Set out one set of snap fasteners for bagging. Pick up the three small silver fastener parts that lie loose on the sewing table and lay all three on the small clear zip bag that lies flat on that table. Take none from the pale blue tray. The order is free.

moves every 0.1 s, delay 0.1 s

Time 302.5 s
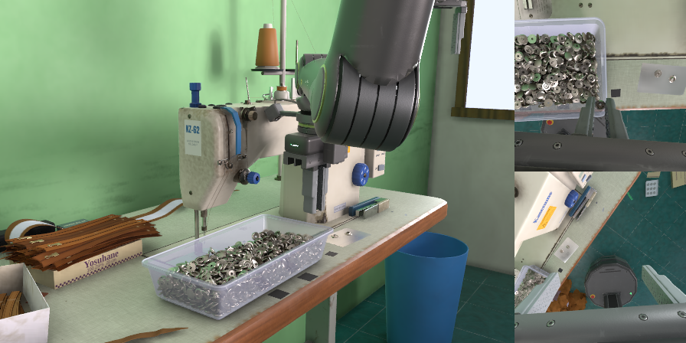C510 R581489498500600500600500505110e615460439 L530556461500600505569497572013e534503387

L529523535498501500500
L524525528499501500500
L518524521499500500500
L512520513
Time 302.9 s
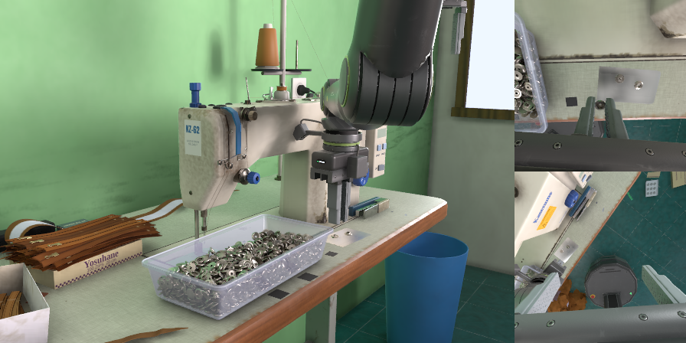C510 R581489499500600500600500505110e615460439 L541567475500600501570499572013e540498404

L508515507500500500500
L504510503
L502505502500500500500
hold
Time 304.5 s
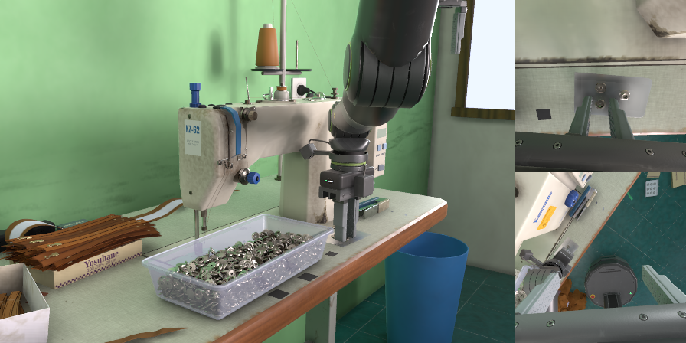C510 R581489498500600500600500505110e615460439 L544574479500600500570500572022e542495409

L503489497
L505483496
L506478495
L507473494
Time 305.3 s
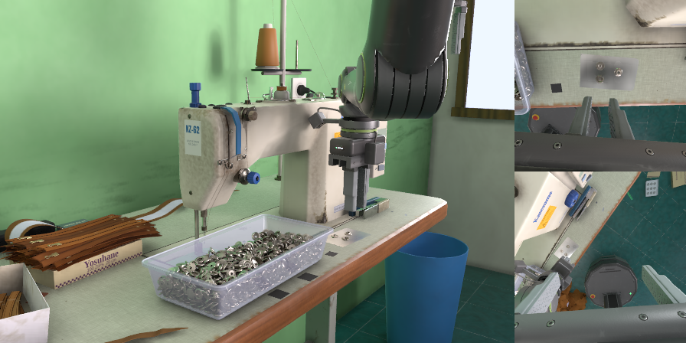C510 R581489498500600500600500505110e615460439 L548557476500600500570500572022e545498402

L503491497
hold
hold
hold
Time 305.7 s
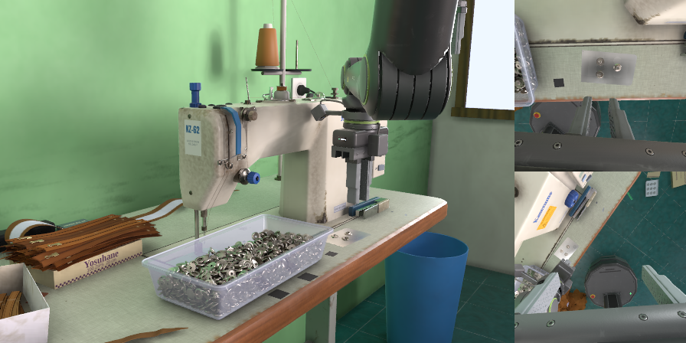C510 R581489498500600500600500505110e615460439 L548555475500600500570500572022e545499402

hold
hold
hold
hold
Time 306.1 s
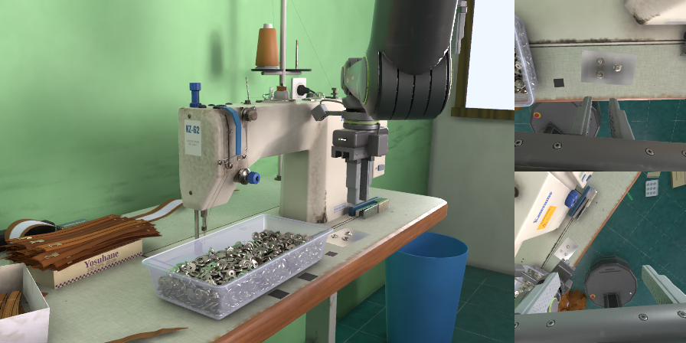C510 R581489498500600500600500505110e615460439 L548555475500600500570500572022e545499402

hold
hold
hold
hold
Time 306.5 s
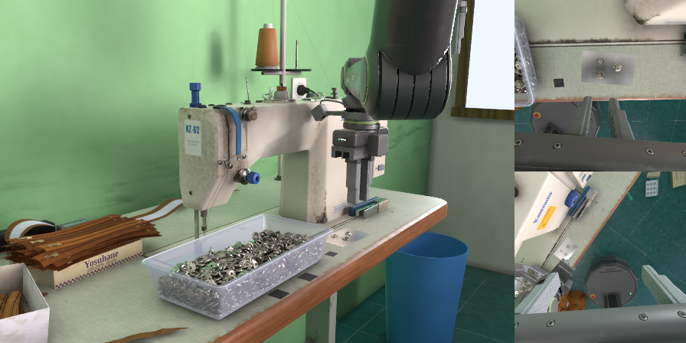C510 R581489498500600500600500505110e615460439 L548555475500600500570500572022e545499402

done
